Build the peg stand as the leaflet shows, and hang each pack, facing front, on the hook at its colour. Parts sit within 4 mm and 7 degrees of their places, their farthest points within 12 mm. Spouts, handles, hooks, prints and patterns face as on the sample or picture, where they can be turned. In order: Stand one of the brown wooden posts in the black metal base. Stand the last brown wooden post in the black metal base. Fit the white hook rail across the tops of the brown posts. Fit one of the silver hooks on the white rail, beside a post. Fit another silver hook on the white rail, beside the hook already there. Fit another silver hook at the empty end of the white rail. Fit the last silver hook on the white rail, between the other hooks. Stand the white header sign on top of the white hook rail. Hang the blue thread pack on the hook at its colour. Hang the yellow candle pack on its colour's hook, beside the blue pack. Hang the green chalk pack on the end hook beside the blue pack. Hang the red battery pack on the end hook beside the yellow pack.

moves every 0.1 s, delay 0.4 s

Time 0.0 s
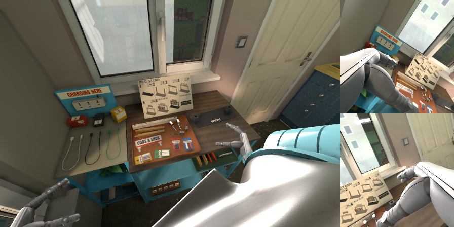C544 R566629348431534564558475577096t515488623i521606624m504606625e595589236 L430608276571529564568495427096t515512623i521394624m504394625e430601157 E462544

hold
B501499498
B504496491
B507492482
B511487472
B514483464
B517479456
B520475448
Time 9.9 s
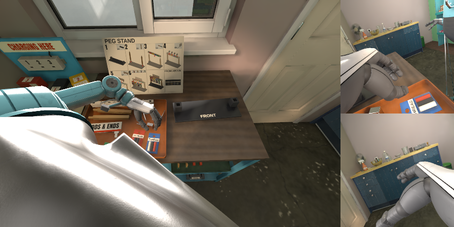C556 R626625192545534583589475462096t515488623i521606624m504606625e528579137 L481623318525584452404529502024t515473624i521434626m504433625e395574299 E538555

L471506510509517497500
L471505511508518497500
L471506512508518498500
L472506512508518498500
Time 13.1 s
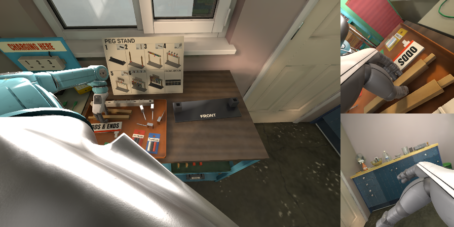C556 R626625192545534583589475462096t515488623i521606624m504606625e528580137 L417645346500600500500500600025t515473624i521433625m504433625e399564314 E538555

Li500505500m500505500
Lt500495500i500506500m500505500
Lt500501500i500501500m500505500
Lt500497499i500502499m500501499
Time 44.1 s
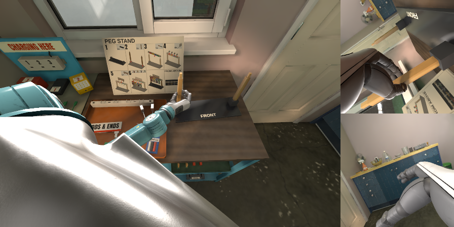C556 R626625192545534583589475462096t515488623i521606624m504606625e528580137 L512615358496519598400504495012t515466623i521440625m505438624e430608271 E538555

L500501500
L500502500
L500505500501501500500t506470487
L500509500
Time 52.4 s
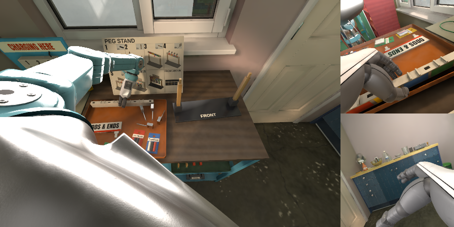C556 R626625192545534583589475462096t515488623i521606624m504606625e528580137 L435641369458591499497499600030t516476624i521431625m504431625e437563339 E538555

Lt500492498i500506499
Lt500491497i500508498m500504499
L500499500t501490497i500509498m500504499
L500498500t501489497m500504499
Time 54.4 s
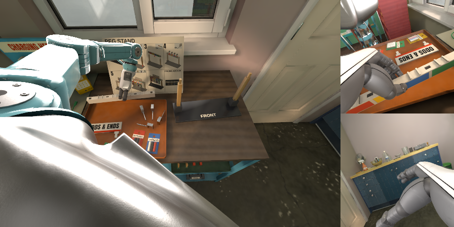C556 R626625192545534583589475462096t515488623i521606624m504606625e528580137 L439627368457590497480494598015t516467623i521437624m504436625e430554339 E538555

L523486499505482503500
L523486499505481503500
L523486498506481503500
L523486498506481504500
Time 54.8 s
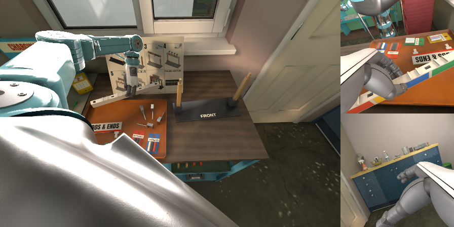C556 R626625192545534583589475462096t515488623i521606624m504606625e528580137 L448621367456590494455484588015t516467623i521437624m504436625e426551339 E538555

L524486498505482504500
L525486499504482504500
L525486499503481504500
L524485499503481504500e503491503
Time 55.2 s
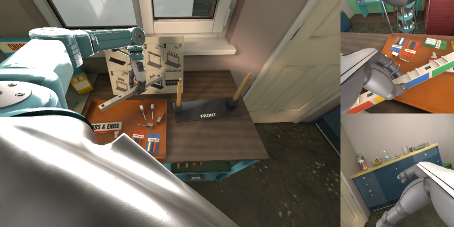C556 R626625192545534583589475462096t515488623i521606624m504606625e528580137 L458615367454588489435475572015t516467623i521437625m504437625e425549339 E538555

L524484499503481504500e504493503
L524484499503481504500e503493502
L525484499502481504500
L525483500502480503500
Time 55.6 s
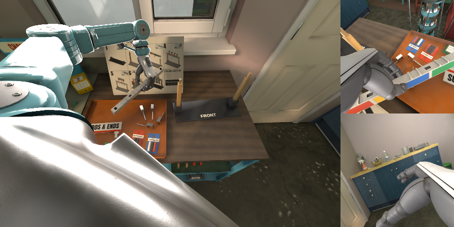C556 R626625192545534583589475462096t515488623i521606624m504606625e528580137 L467610366453587484422467553015t516467623i521437625m504437625e426548339 E538555

L526482500502480502500
L525482500501481502500
L525481500501481502500
L525480501501480501500
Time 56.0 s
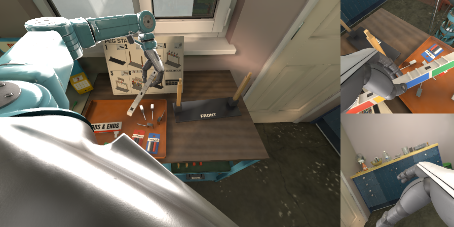C556 R626625192545534583589475462096t515488623i521606624m504606625e528579137 L478602365453584473412460526015t516467623i521437625m504437625e428544341 E538555

L525480500501480499500
L525480500501480498500
L525481501501481497500
L525482501501481497500
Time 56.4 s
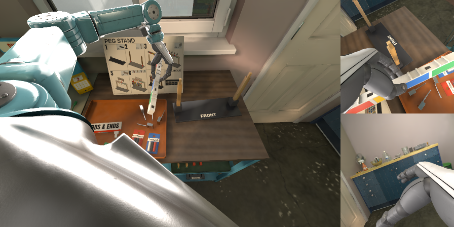C556 R626625192545534583589475462096t515488623i521606624m504606625e528579137 L489595365460584462410456500015t516467623i521437625m504437625e430542342 E538555

L524483501502481496500
L524485500503481496500
L524486500503481495500
L524488500503481494500
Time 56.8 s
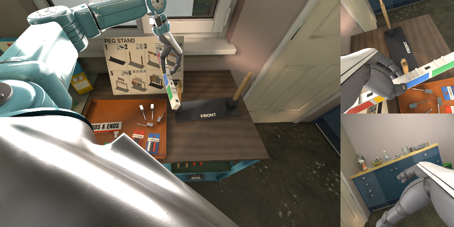C556 R626625192545534583589475462096t515488623i521606624m504606625e528579137 L500587364473585454413458474015t516467623i521437625m504437625e432540342 E538555

L523490500503481494500e497494499
L522492500504481495500
L523493499504481495500t502485495m500507497
L523495499504481495500
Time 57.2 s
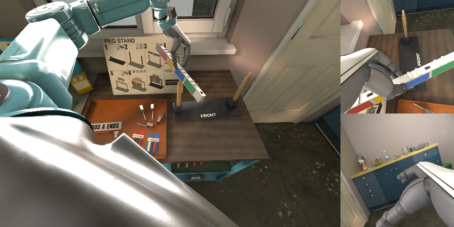C556 R626625192545534583589475462096t515488623i521606624m504606625e528579137 L511580364491587452421465449015t516467623i521437625m504437625e432538342 E538555

L523497499505482495500
L523498498505482496500
L523499498505481496500
L523500498505481496500
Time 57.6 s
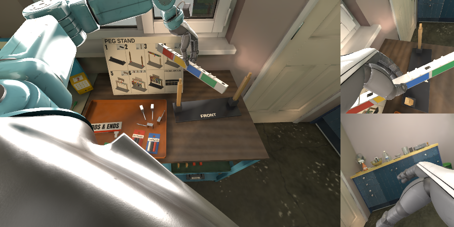C556 R626625192545534583589475462096t515488623i521606624m504606625e528580137 L521577365511590457436473428015t516467623i521437625m504437625e432537343 E538555

L522501498506481496500
L522503498506481497500
L522504498505481497500
L522505498505481497500
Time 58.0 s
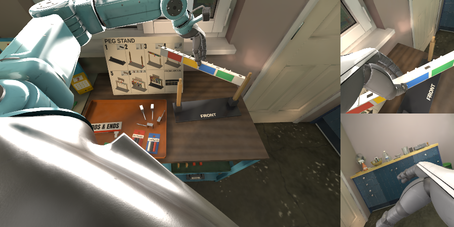C556 R626625192545534583589475462096t515488623i521606624m504606625e528580137 L531576364526591469456482412015t517467623i521437625m504437625e436536344 E538555

L520507498506481498500e532502502
L519510498506482499500e533502501
L515512498504483499500
L510513499503486499500
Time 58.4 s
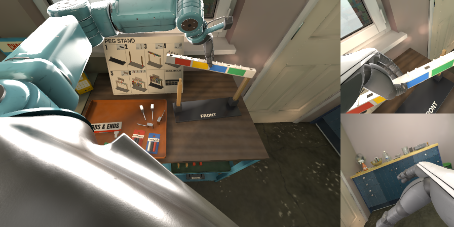C556 R626625192545534583589475462096t515488623i521606624m504606625e528580137 L541578364537592485480492402015t517467623i521437625m504437625e445537345 E538555

L505508500
L501503500501497500500
L500500500
hold
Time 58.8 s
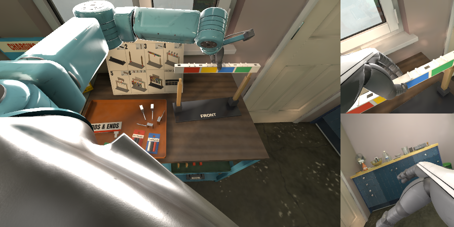C556 R626625192545534583589475462096t515488623i521606624m504606625e528579137 L549581364541591502506499400015t517467623i521437625m504437625e458539346 E538555

hold
L499503499500503499500
L499506499500505498500
hold
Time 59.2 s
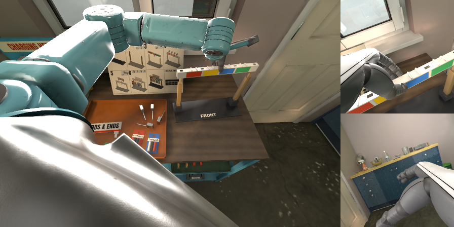C556 R626625192545534583589475462096t515488623i521606624m504606625e528579137 L550583364541591507514501401015t517467623i521437625m504437625e462540345 E538555

hold
hold
L500501500501500499500
L499502500
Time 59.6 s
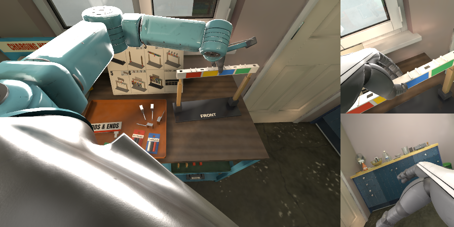C556 R626625192545534583589475462096t515488623i521606624m504606625e528579137 L550585364542591505510501401015t517467623i521437625m504437625e460541345 E538555

L499503500
L500503500501500500500
L500505500
L500506499t500485495
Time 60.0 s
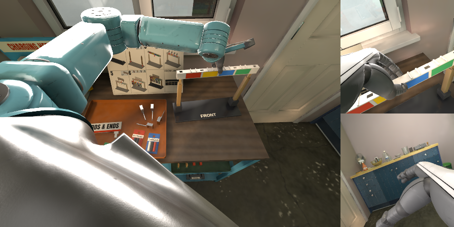C556 R626625192545534583589475462096t515488623i521606624m504606625e528579137 L550585364543590505509501400015t517467623i521437625m504437625e459542345 E538555

L500505500
L500502500
hold
hold
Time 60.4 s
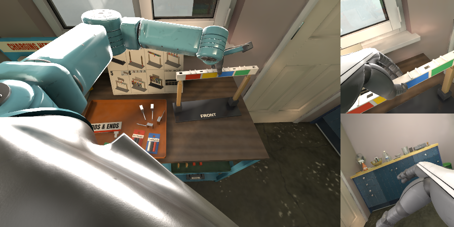C556 R626625192545534583589475462096t515488623i521606624m504606625e528579137 L550587364543590506509502400015t517467623i521437625m504437625e459543345 E538555

L500503500
L500506500499500500500
L500508499
L501507499
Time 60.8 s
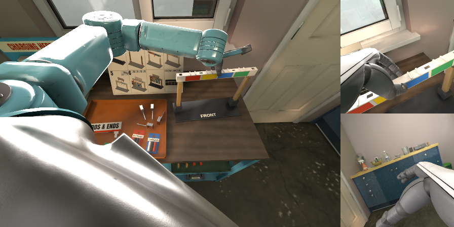C556 R626625192545534583589475462096t515488623i521606624m504606625e528579137 L550588364543590506509502400015t517467623i521437625m504437625e459543345 E538555

L501508499
L500507499
hold
L499503500
